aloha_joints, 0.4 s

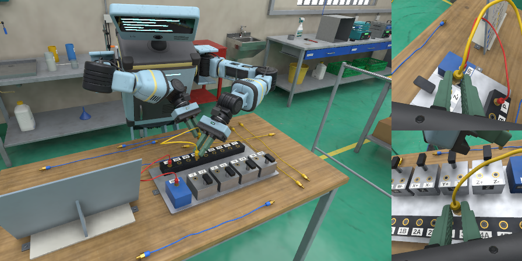R joints 131 7 -106 123 -135 78 108, 447 71 161, 71 28 -64, 34 -94 -2, 14. L joints 117 36 -93 99 -88 38 0, 585 23 179, 35 -68 -64, -89 -46 0, 14. Torso joints 427. Base. Camera 1231 -248 696, -79 31 -52, 34 94 4
[2.049, 0.630, -1.631, 1.727, -1.539, 0.661, 0.007, 0.13, 2.293, 0.128, -1.855, 2.150, -2.350, 1.355, 1.890, 0.13, 0.427, 0.000, 0.000, 0.000]

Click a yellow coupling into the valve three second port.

[1.954, 0.621, -1.685, 1.710, -1.636, 0.562, 0.009, 0.00, 2.184, 0.089, -1.974, 2.126, -2.517, 1.352, 1.972, 0.00, 0.425, 0.000, 0.000, 0.000]
